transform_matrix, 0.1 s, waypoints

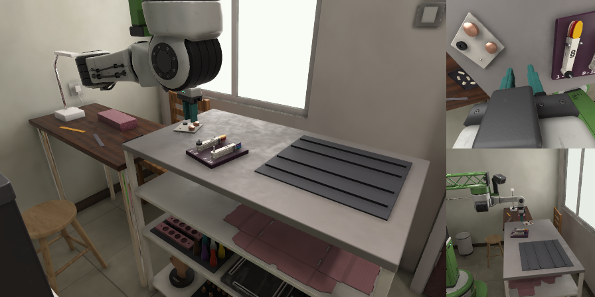R 677 342 942, 0 -1 -100, -19 -98 1, 30. Base. Camera -81 -412 1321, 71 56 -44, 61 -79 -1
matrix: 0.983 -0.186 -0.001 0.677 -0.186 -0.983 -0.007 0.342 0.000 0.007 -1.000 0.942; gripper: 0.030
base: 0.000 0.000 0.000

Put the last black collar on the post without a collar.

matrix: 0.982 -0.191 0.001 0.706 -0.191 -0.982 0.002 0.384 0.000 -0.002 -1.000 0.942
